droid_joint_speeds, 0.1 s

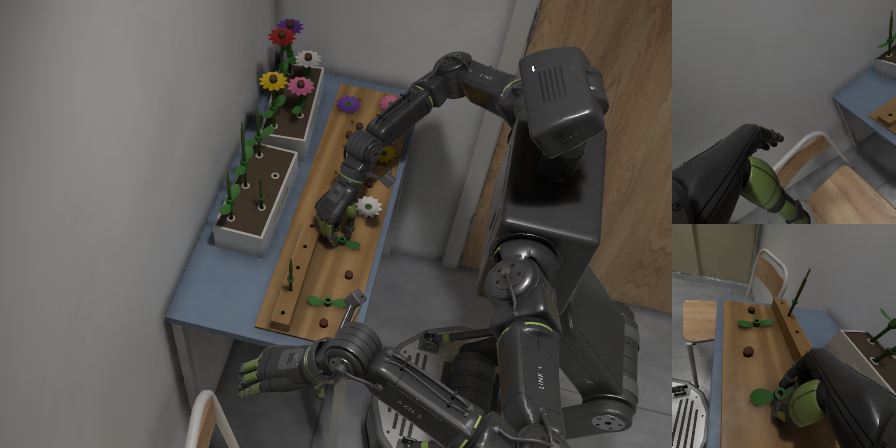R joints 53 46 -78 107 73 -44 7, 400 -71 784, -21 15 -97, 60 80 0, 9, tips 15 30 124, 15 64 126, 7 43 74, -10 40 66, -21 39 59. L joints 54 104 -38 116 93 -67 19, 382 448 1071, 0 0 -100, -100 0 0, 96, tips 15 12 123, 21 -106 124, 4 -106 125, -13 -107 122, -28 -104 102. Torso joints 395. Base. Camera 221 992 2254, 11 -60 -80, -97 -25 5

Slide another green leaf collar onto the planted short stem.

[0.00, 0.00, 0.00, 0.00, 0.00, 0.00, 0.00, 0.97, 0.001, 0.011, 0.000, 0.005, -0.015, 0.000, 0.000, 0.000, 0.000, 0.000, 0.000, 0.000, 0.000, 0.000, 0.000, 0.00, 0.00, 0.00, 0.00, 0.00, 0.00, 0.00, 0.00, 0.000, 0.000, 0.000, 0.000, 0.000, 0.000, 0.000, 0.000, 0.000, 0.000, 0.000, 0.000, 0.000, 0.000, 0.000, 0.000, 0.000, 0.000, 0.00]
